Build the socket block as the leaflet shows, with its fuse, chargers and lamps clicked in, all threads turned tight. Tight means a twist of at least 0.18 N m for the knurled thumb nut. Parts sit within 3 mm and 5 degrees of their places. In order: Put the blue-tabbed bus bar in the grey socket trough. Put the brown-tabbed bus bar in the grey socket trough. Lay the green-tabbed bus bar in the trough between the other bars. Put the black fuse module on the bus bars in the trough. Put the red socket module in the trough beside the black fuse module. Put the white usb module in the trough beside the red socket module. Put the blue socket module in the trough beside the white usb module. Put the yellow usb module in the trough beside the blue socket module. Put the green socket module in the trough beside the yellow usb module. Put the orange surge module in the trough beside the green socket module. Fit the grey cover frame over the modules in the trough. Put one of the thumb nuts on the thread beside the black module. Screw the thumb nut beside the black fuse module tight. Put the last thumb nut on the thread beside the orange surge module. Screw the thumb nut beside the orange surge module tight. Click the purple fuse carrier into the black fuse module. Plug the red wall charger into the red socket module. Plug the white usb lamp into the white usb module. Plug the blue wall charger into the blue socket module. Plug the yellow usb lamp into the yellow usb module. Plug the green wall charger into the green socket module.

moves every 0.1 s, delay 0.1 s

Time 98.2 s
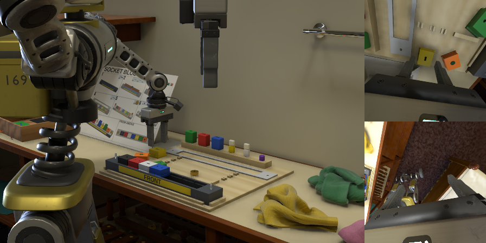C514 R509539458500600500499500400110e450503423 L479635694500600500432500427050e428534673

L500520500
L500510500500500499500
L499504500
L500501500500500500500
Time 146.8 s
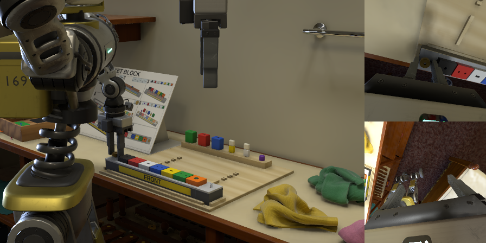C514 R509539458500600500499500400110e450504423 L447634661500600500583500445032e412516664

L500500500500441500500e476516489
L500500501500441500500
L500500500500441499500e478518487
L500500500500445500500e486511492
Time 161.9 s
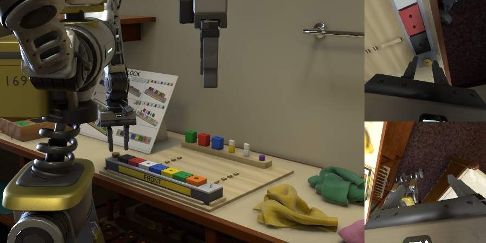C514 R509539458500600500499500400110e450503423 L450628658500600500405500469037e441503667

L539494474500468500500
L540496473500467500500
L541497473500466500500
L541498473500466500500
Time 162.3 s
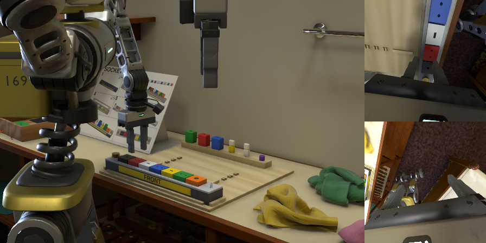C514 R509539458500600500499500400110e450503423 L467626647500600500430500428037e443506668

L541499473500466500500
L541500473500466499500
L541502474500466499500
L541503474500466500500
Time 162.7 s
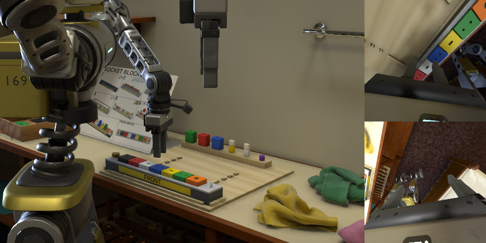C514 R509539458500600500499500400110e450503423 L485626634500600500475500403037e444523674

L541504473500466500500
L541506473500466500500
L540508473500466500500
L540510473500467500500e533551480
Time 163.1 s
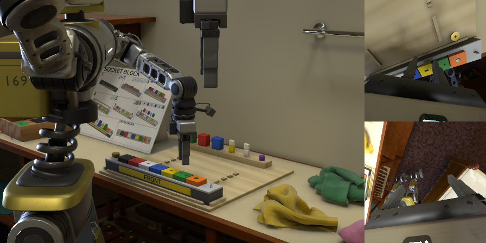C514 R509538458500600500499500400110e450503423 L505628621500600500532500405037e456556671

L540512474500467500500
L537514475500469499500
L527518481500477499500
L516519489500486499500
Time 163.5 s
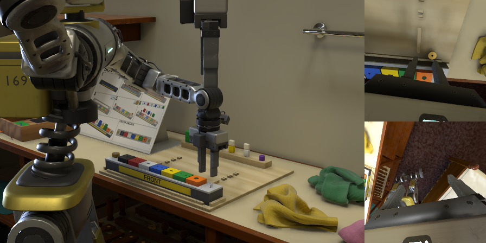C514 R509539458500600500499500400110e450503423 L520635611500600500569500428037e469573661

L507513495500494500500
hold
hold
hold
L500510500
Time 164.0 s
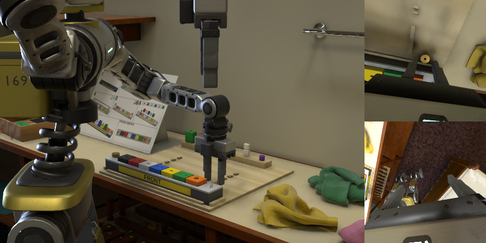C514 R509539458500600500499500400110e450503423 L522638609500600500573500432037e470575659

L500519500500500499500
L500517500
L501509500
hold
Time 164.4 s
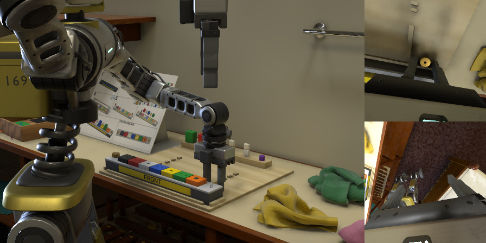C514 R509539458500600500499500400110e450503423 L522643609500600500573500432037e469577657

L500501500
L500500500500500500481
hold
hold
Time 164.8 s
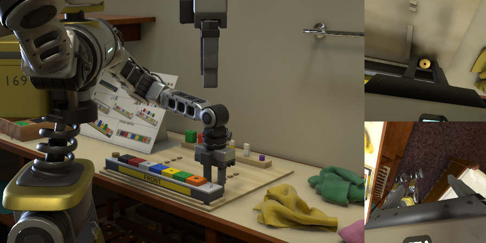C514 R509539458500600500499500400110e450503423 L522644609500600500573500432024e469578657

L500500500
L500500500500500500494
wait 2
L500489500
L499477500
L499471498500497500500
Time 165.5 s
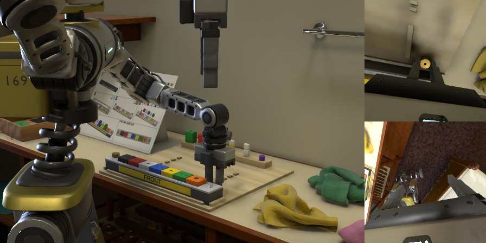C514 R509539458500600500499500400110e450503423 L522643609500600500573500432023e470577658

L499471494500492500500
L499476488500485500500
L497484482500478501500
L496490480500475500500
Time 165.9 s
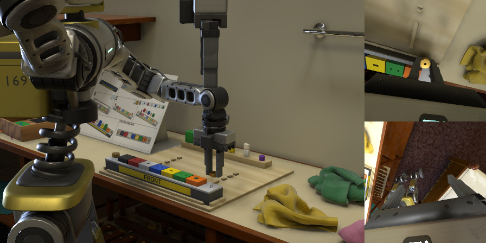C514 R509539458500600500499500400110e450503423 L521630605500600500583500445023e472577657

L497495480500474500500
L497499480500474500500
L497502481500476500500e506512487
L497504486500483500500
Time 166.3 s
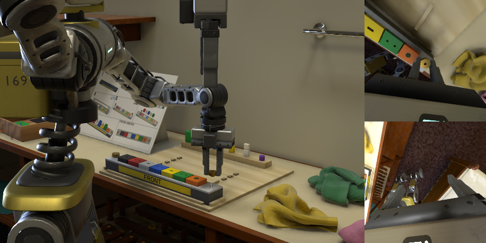C514 R509539458500600500499500400110e450503423 L520628598500600500597500476023e474581652

L498504491500489500500
L499503496
hold
hold
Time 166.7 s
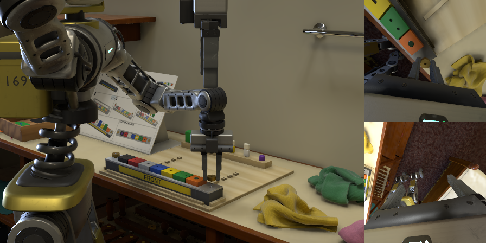C514 R509539458500600500499500400110e450503423 L519630593500600501600500494023e475584649

hold
L499501500
L499503500500499500500
L500505500
L500505500
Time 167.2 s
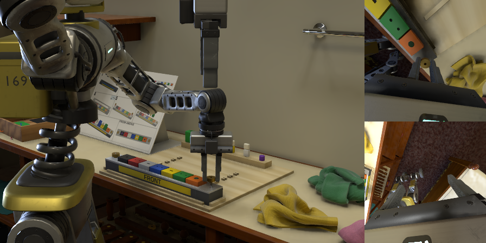C514 R509539458500600500499500400110e450503423 L519631593500600501600500495023e474584649

L500505500
L500505500
L500504500
L500503500
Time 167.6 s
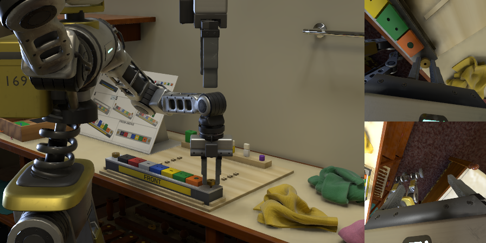C514 R509539458500600500499500400110e450503423 L519633593500600501600500495023e474585649

L500502500
L500501500
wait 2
L500501500500525500500
L500501500500550500500
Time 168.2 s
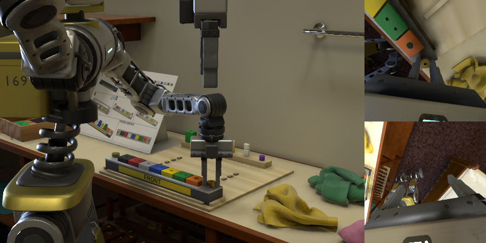C514 R509539458500600500499500400110e450503423 L519633593500600500600500495023e474585649

L500501500500559500500
L500501500500560500500
L500501500500560500500
L499501500500559500500e508486506
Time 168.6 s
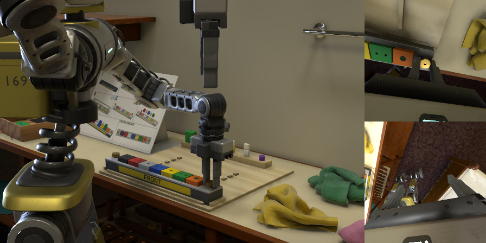C514 R509539458500600500499500400110e450504423 L519633593500600500556500417023e477579652

L499501500500559500500
L499501500500560500500
L499501500501560500500
L499501500501560500500
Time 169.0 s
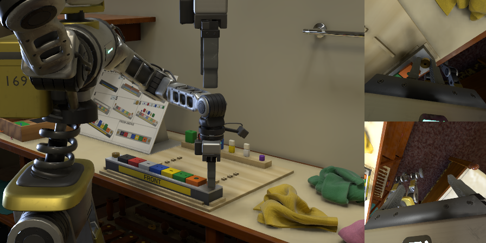C514 R509539458500600500499500400110e450504423 L519633593501600500482500402023e480575654

L499501500500560500500
L499501501500560500500
L499501501501560500500
L499501501501560500500e507488502
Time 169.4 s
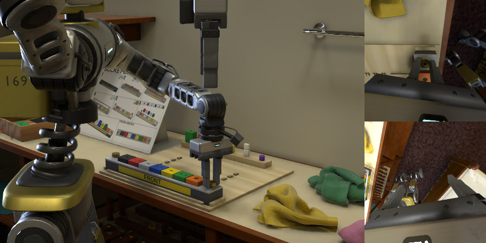C514 R509539458500600500499500400110e450504423 L519634593501600499412500453023e482571655

L499501501500559500500
L499501501500559500500
L500501501501560500500
L500501501501560500500
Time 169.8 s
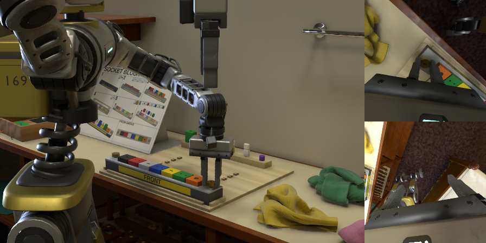C514 R509539458500600500499500400110e450503423 L519634593500600499408500539023e485566656

L500501501500560499500
L500501501500560499500
L500501501500560500500
L500501501500551500510
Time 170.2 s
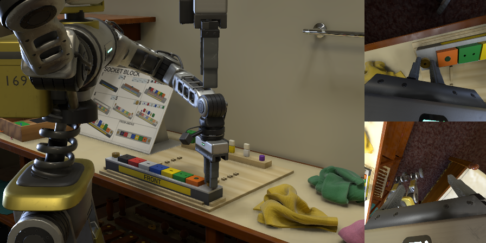C514 R509539458500600500499500400110e450503423 L519634593500600499474500597023e486563656

L500501501500510499509
L501500500500466499500
L501499499500444500500e498505499
L500499499500440500500
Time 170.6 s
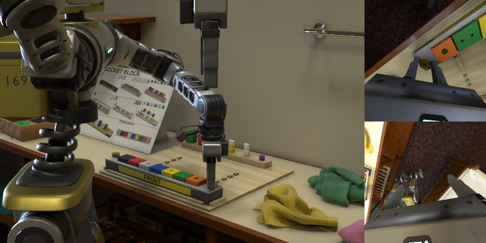C514 R509539458500600500499500400110e450503423 L519634594500600500491500600032e486563656

L500500500500440500500
L500500500500441500500
L501500500500441500500
L500500499500440500500
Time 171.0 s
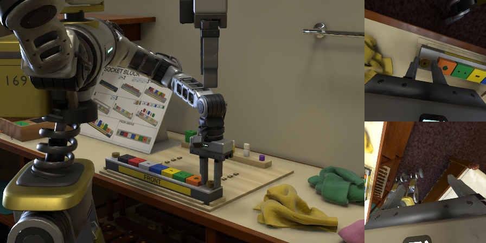C514 R509538458500600500499500400110e450503423 L519634593500600500417500555032e485566656

L500500500500440501500
L500500500500440500500e497506499
L500500501500440500500
L500500500500441500500
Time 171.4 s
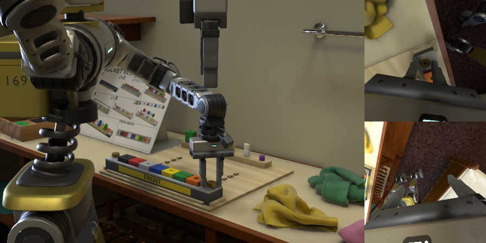C514 R509539458500600500499500400110e450503423 L519634593500600500405500469032e483569655

L500500500500441500500
L500500500500440500500
L500500500500440500500
L500501500500440500500
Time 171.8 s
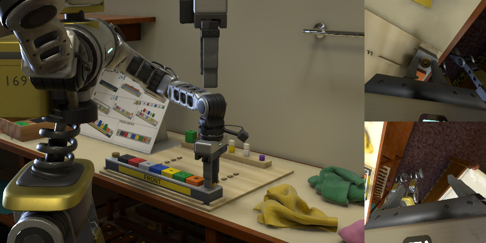C514 R509539458500600500499500400110e450503423 L519634593500600500465500406032e480574654

L500501500500440500500
L500500500499441500500e494509497
L500500500499441500500
L500500500500440500500
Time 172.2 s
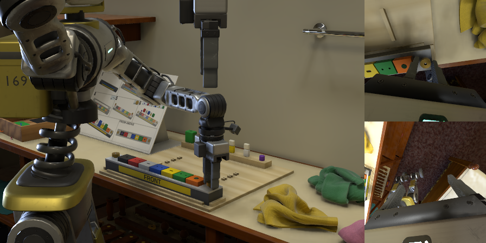C514 R509539458500600500499500400110e450504423 L519634593500600500551500414032e477579652

L500500500500440500500
L500500500500445500500
L500500500500466500500
L500500500500488500500
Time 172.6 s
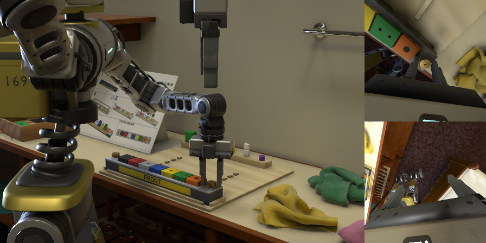C514 R509538458500600500499500400110e450504423 L519634593500600500599500484032e474584650

L500500500500498500500
hold
L500500500500504500487
L500500500500525500500
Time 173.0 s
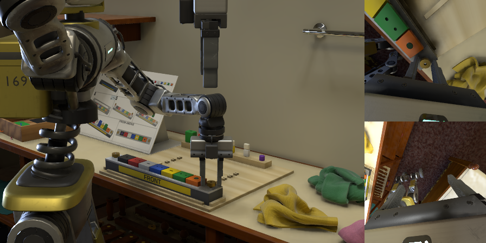C514 R509539458500600500499500400110e450504423 L519634593500600500600500495032e473585649

L500500500500548500500e509486507
L500500500500558500500
L500500500500559500500
L499500500500560500500
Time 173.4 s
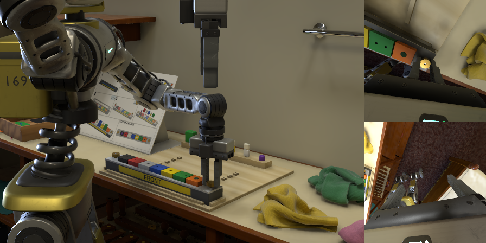C514 R509539458500600500499500400110e450503423 L519634593500600500573500432024e477579652

L499500500500560500500
L499500500500560500500
L499500500500560499500
L499500501500559499500e506487505
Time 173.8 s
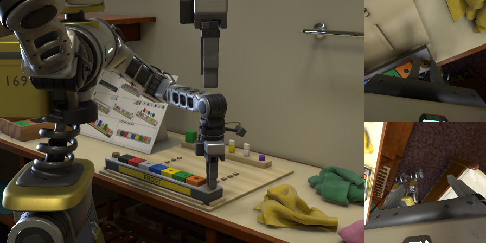C514 R509539458500600500499500400110e450503423 L519634593500600500492500400024e480575654

L499500501500559500500
L499500501501560500500
L499500501501560500500
L499500501501560500500
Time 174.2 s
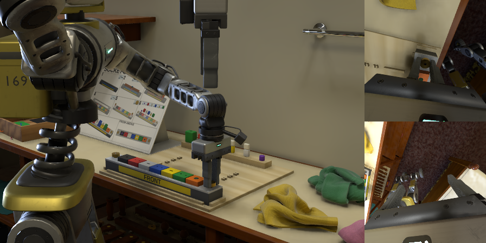C514 R509539458500600500499500400110e450503423 L519634593500600499417500444024e482570655

L499500501501560500500
L500500501501560500500
L500500501501559500500
L500500501501559499500e506488502
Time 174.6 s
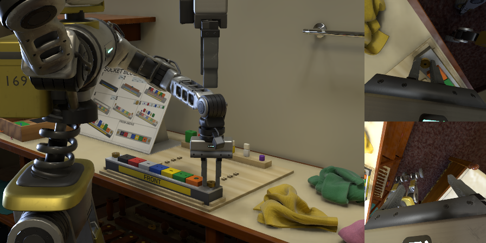C514 R509539458500600500499500400110e450503423 L519634593500600499402500519024e484568655

L500500501500560499500
L500500501500560500500
L500500501500560500500
L501500501500560500500
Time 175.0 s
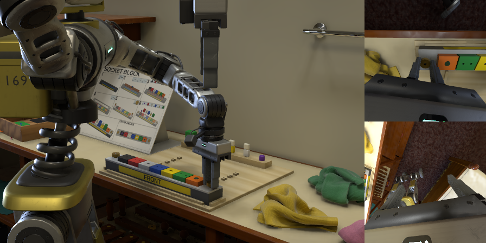C514 R509539458500600500499500400110e450503423 L519634593500600500463500593023e487563656

L501500501500551500510
L501500501500510499509
L501500500500465499500
L499500499500444500500
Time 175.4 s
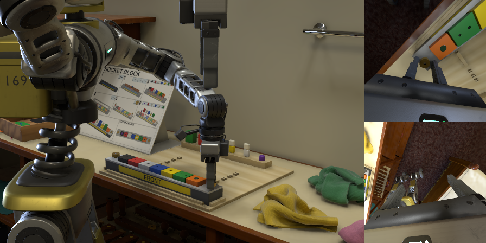C514 R509539458500600500499500400110e450503423 L519634594500600500510500600033e487561656

L500500499500441500500
L500500500500441500500e497506499
L500500500500440501500
L500500500500440500500
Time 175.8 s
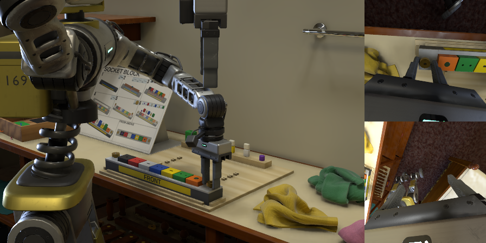C514 R509539458500600500499500400110e450503423 L519634593500600500431500573032e485565656

L500500500500440500500
L500500500500440500500
L500500500500440500500
L500500500500441500500
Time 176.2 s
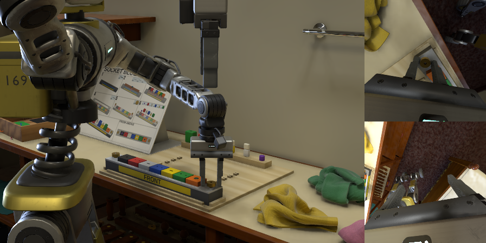C514 R509539458500600500499500400110e450503423 L519634593500600500400500491032e483569655

L500500500500441500500e496507499
L500500500500440500500
L500500499500440500500
L500500500500441500500
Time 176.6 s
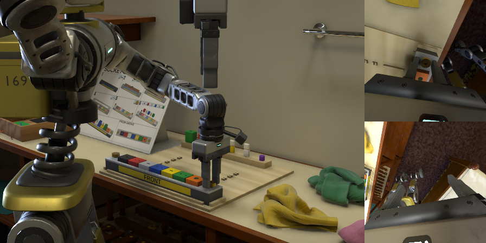C514 R509539458500600500499500400110e450504423 L519634593500600500445500416032e481572655

L500500500500441500500
L500500500500440500500
L500500500500440500500e494509497
L500500500500440500500
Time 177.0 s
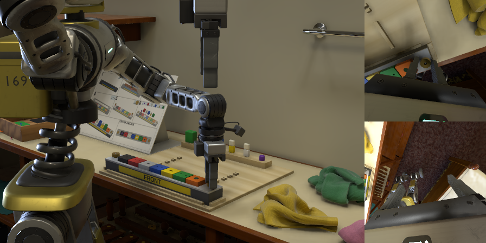C514 R509539458500600500499500400110e450503423 L519634593500600500541500409032e478578652

L500500500500440500500
L500501500500441500500
L500501500500445500500
L500500500500465499500
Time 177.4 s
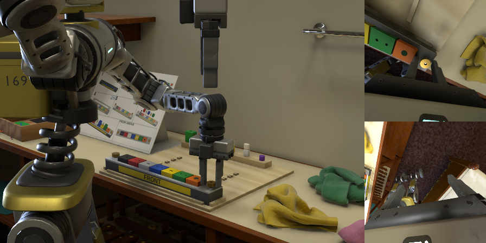C514 R509539458500600500499500400110e450503423 L519634593500600500594500465032e475583650

hold
L500500500500498500500
hold
hold
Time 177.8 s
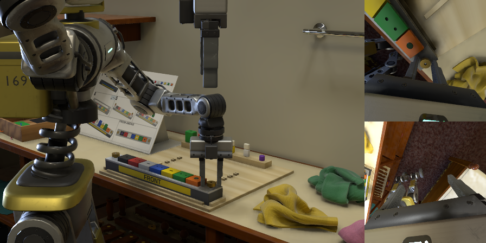C514 R509539458500600500499500400110e450503423 L519634593500600500600500495032e473585649

L500500500500526500487
L500500500500550500500e509485508
L501500500500559500500
L500500500500560500500
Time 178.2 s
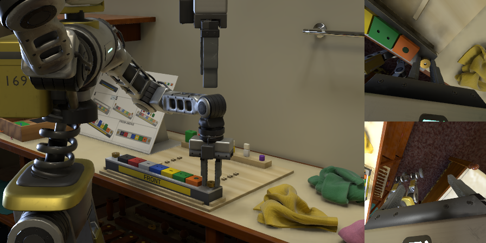C514 R509538458500600500499500400110e450503423 L519634593500600500592500460024e475582651

L500500500500560500500
L500500500500559500500
L500500500500559500500
L500500501500560500500
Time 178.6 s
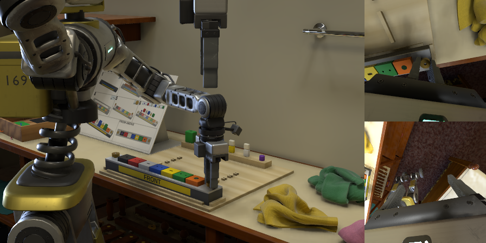C514 R509539458500600500499500400110e450503423 L519634593500600500515500401024e479576653

L500500501500560500500
L500500501500560500500
L500500501500560499500e507487504
L500500501500560499500
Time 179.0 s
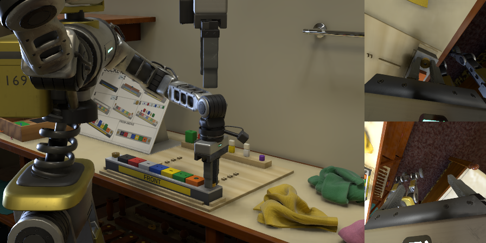C514 R509539458500600500499500400110e450503423 L519634593500600500441500420024e481573654

L500500501501559500500
L500500501501559500500
L500500501500560499500
L500500501500560499500
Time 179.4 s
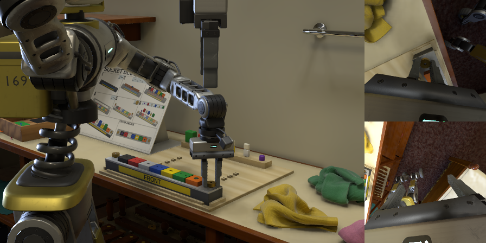C514 R509539458500600500499500400110e450503423 L519634593500600500400500507024e484567656

L500500501501560499500
L500500501501560499500
L500500501500560500500
L500500501500559500500
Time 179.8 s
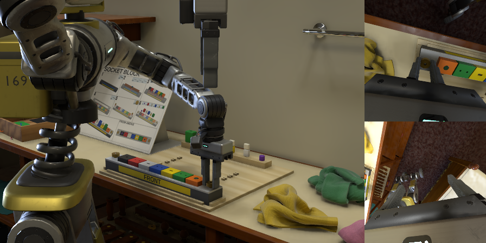C514 R509539458500600500499500400110e450503423 L519634593500600500435500576024e486565656

L501500501500559500500e506490500
L501500501500552500510
L501500501500510499509
L500500499500465500500
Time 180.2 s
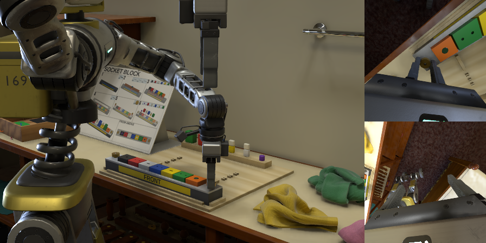C514 R509539458500600500499500400110e450503423 L519634593500600500514500599034e488561656

L499500499500445500500
L500500499500441500500
L500500500500440500500
L500500500500440500500e497506499
